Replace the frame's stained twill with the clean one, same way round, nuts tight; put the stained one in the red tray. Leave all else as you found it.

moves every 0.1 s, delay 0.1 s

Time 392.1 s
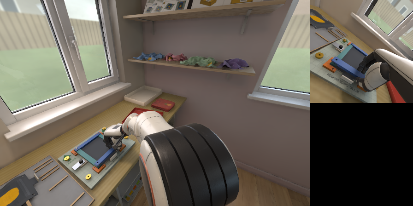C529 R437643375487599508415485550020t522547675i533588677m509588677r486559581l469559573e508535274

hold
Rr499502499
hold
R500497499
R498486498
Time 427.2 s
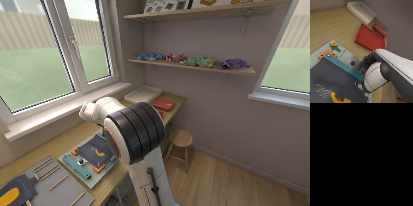C529 R431643391491599486550516585036t521538677i534594678m508595678r486557594l469556585e489540297

R501513500501500499500
R501509500
R501505499500500500500
hold
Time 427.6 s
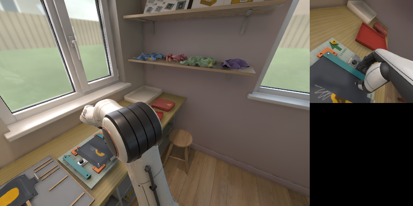C529 R431648391492599487551516585036t521538677i534594678m508595678r486557594l469556585e487540298

hold
R501500501497500502500t500503500i500498500m501497500
R502501502495500503500t500508500i500492500m501491500
R502501502496500502500t500512500i500489500m500488500
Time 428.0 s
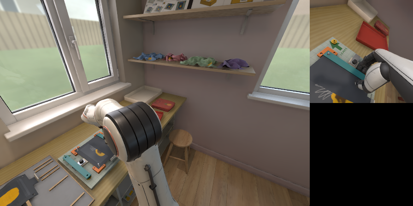C529 R431649391490598482550520584031t521540677i534592678m509592678r486557594l469556585e488541299

Rt500505499i499499500m500498499
Rt501512496i499498498m499497497r500501497l501500497
Rt502521493i498493497m499493495r500500496l501501496
Rt503524492i498489496m499490495r500500496
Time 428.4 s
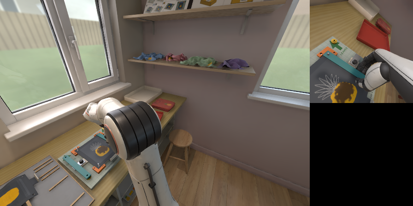C529 R431649391489598481550522584021t521546676i533589677m509589677r486558591l470556582e487541300

Rt502523492i498488496m500488495r500500496l501501496
Ri498488496r500500496
Rr500500496l501501497
Rt502522493r499501496l500501497
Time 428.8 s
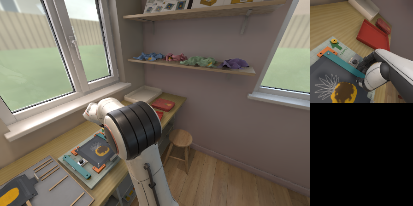C529 R431649391489598481550522584020t521547675i533588677m509588677r486557587l470557578e487541300

Rr499501496l500501497
R501499500
R501494500r500501497l500501497
R501488500
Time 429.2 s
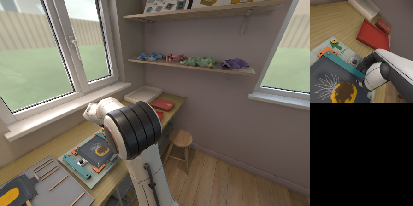C529 R431648391489598481550522584020t521547676i533588677m509588677r486558582l469559574e488541299

R500484499
R500484499m499488496r499502498
R500483500
R501484500
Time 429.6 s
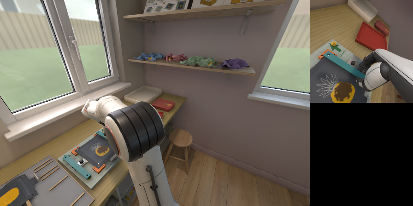C529 R431642391490598481550521584020t521547676i533588677m509588677r486560580l469559573e489540298

R501490499
hold
hold
hold
R507499510
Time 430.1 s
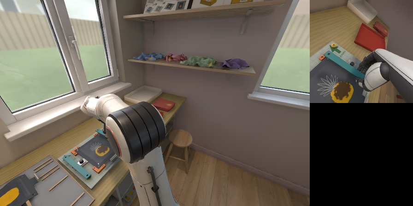C529 R431639391490598481550521584020t521547676i533588677m509588677r485560580l469559573e489540297

R514499521
R518500529
R518501529
R514507521
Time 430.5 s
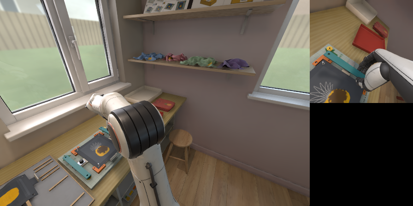C529 R437639401490598481550522584020t521547676i533588677m509588677r485560580l469559573e489542303

R508514510
R503518503
R501515500
R500509499t501522493i499488497r500501499l500500499
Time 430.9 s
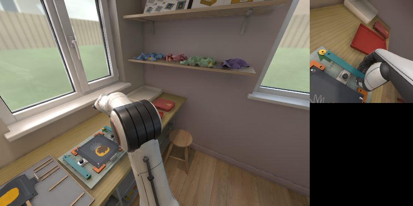C529 R439645405490598480550522584020t521547676i533588677m509588677r485560580l469559573e488543305

hold
hold
hold
R501499499
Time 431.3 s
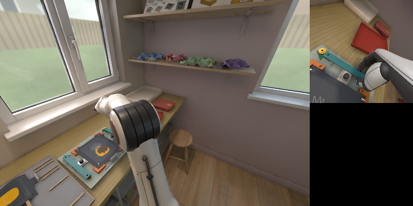C529 R439647405490598481550522584020t521547676i533588678m509588677r486561579l468559572e488543306

hold
R501500499
R501501499
R501503499
R501504500
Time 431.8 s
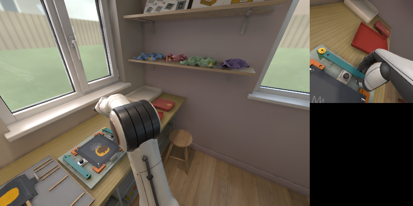C529 R439648405490598481550521584020t521547676i533588678m509588677r486561579l468559572e488543306

R500503500
R501499499
hold
hold
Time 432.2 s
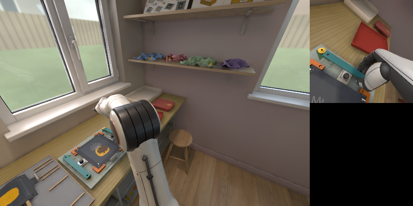C529 R440648405489598481550521584020t521546676i533587678m509588678r486561579l468559572e488543306

hold
R500499499
hold
Rt501516495i499492497m499492496
Rt500505499i500498499m500498499
Rt500499500i500501500m500501500
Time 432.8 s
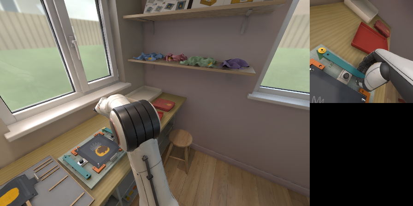C529 R439648405490598481550521584020t521546676i533587678m509588677r486561579l468559572e488543306

Rt500499500i500501500m500501500
Rt500498500i500502500m500502500
Ri500502500
hold
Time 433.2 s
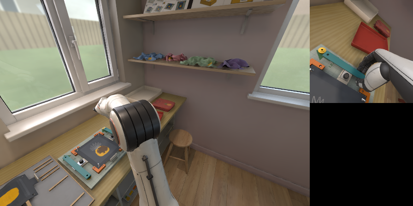C529 R439648405490598481550522584025t520543676i534590677m509590678r486561579l468559572e488543306

hold
Rt500499500m500501500r500499502l500499502
Rt501498500i500501500r501495505l502496504
R501496500500499500500m500501500r500497509l501499506
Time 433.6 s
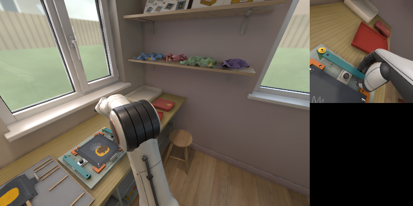C529 R439648405490598481550522584027t520543676i534591678m509591678r486560580l468558573e488543306

R500483500500495500500r500499506l501499504
R500470498501491500500r500500504l501499508
R500468494502487499500r500500503
R500476489502483499500r500500503
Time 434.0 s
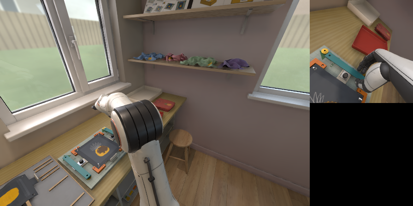C529 R439640404492598481542520589029t521541676i534591678m509592678r486557588l470556581e491541301

R500487483502482499500r500500503l500500502
R500495480503482500500r500500503
R500499479503481500500r500500503
R501499479502481500500
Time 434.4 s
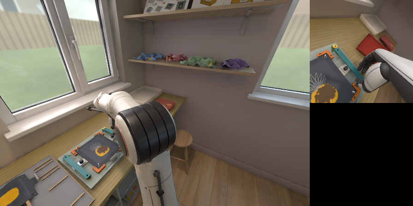C529 R439635398498599483519517597029t521541676i534592678m509592678r486557592l470555584e495538294

R501499480502482501500
R501499480502482501500
R501499479502482501500
R501499479502482501500
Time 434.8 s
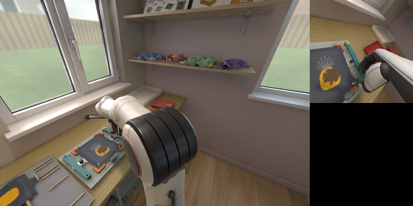C529 R440636390502599487490513599029t521541676i534592678m509592678r486557594l470555584e501536285

R502499480502482502500
R502499480502482502500
R501499479502482502500
R501499479501482502500
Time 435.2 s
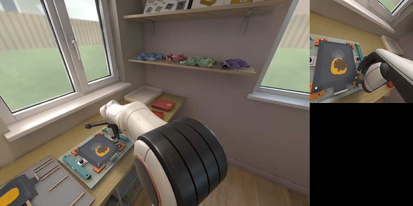C529 R440635380504600493459508591029t521541676i534592678m509592678r486557594l470555584e509535274

R501499480501482502500
R501499480501481502500
R502499480501481502500
R502500480501482502500
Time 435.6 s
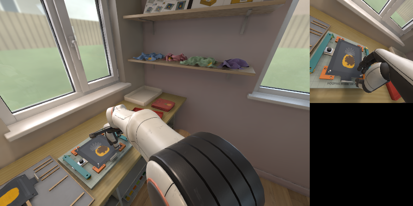C529 R440635371504600497435505576029t521541676i534592678m509592678r486557594l470555584e513536267

R501501481500482503500
R501504482500483503500
R501511489500487502500
R501517495499491501500
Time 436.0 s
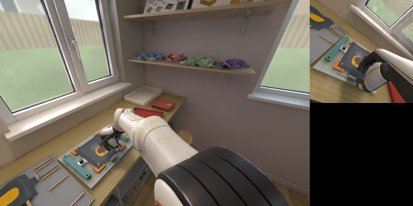C529 R440636364502600500419501558029t521541676i534592678m509592678r486557594l470555584e514536263

R501513499499495501500
R500504500
hold
hold
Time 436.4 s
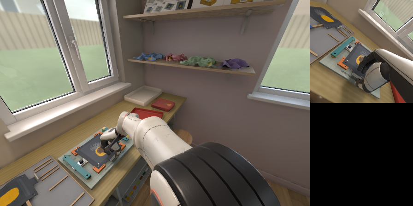C529 R440641363500600500414500551029t521541676i534592678m509592678r486557594l470555584e512536265

R500506499t500502500i500498500m500497500
R499511498t500503500i500497500m500495500
R499513498i500497500
R500510499500501500500t500503500i500496500m500495500
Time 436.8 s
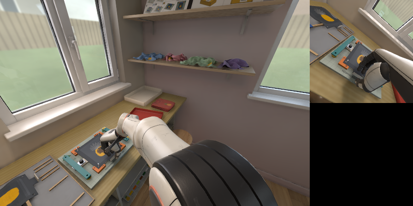C529 R440644363500600500414500551026t521543676i534590678m509589678r486557594l470555584e512536266

R500506500m500495500
Rt500503500i500496500m500495500
Ri500496500m500495500
Rt500503500i500496500m500495500
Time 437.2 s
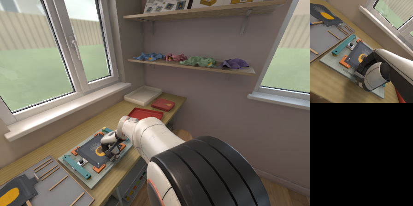C529 R440647362500600500414500552017t522546676i534586678m509583678r486557594l470555584e511536268

Rt500503500i500496500m500495500
Ri500496500m500495500
Rt500503500i500496500m500501500
R500499500t500503501i500496501m500502500
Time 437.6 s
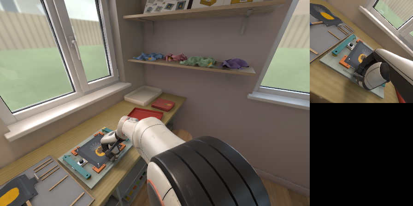C529 R440647362500600500414500552008t522550676i534580678m509577678r486557594l470555584e511536268

R499497500498500497500t500503501i500496501
R497494501496500494500t500504500i500495500
R494491503494499491500t499506500
R493489504493499488500t500502500m500499500
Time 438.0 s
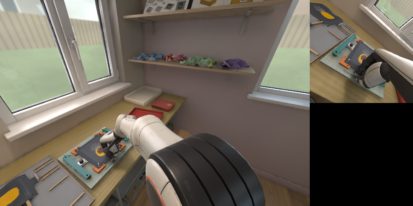C529 R439645362505600497414506552004t522553677i534576679m509579678r486557594l470555584e511536270

R493489505491500485500t501509497i498494498m500496498r500500498l501500499
R492491505491500484500t502517493i497490496m499492496r500500496l501501496
R492493505491500484500t502523491i497487495m499490495r500500496
R493493504491500484500t502521492m499492496r500500496l501501496
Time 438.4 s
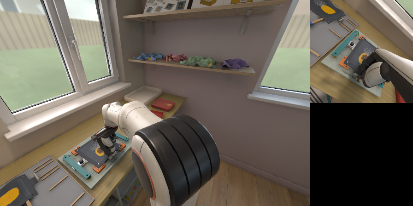C529 R437641364528594483419533549000t522555676i534575679m509576677r486557591l470556582e502536284

R493494504491500484500i497487495r500500496l501501496
R493495504490500485500r500500496
R493496504491500486500r500501496l500501497
R494495503492499486500r500501496l500501497
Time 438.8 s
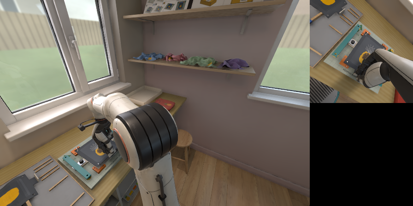C529 R435638365546584472428554544000t521556676i534575679m508576676r486557586l470557578e493538295

R493491503493499488500
R492484504495499492500r499501497l500501497
R493474504500500501500
R494466504504500508500m500493497r499502498l500501498
